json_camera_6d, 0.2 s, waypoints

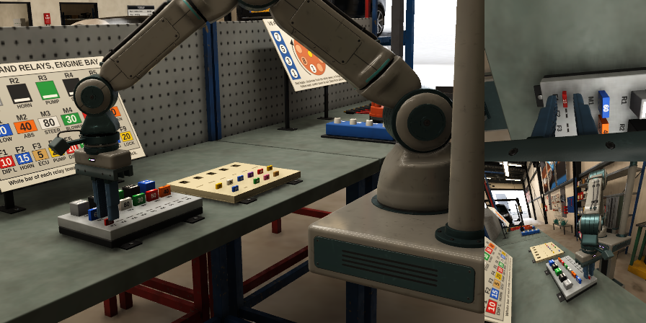R -255 96 1140, 5 97 22, -79 -10 61, 20. Base. Camera 1247, -4 -98 -22
{"arm": {"position": [-0.255, 0.096, 1.140], "rotation": [-0.613, 0.202, -0.764, -0.789, -0.102, 0.606], "gripper": 0.020}, "base": [0.000, 0.000, 0.000]}

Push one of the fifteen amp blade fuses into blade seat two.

{"arm": {"position": [-0.241, 0.074, 1.152], "rotation": [-0.608, 0.199, -0.768, -0.792, -0.093, 0.603], "gripper": 0.020}, "base": [0.000, 0.000, 0.000]}
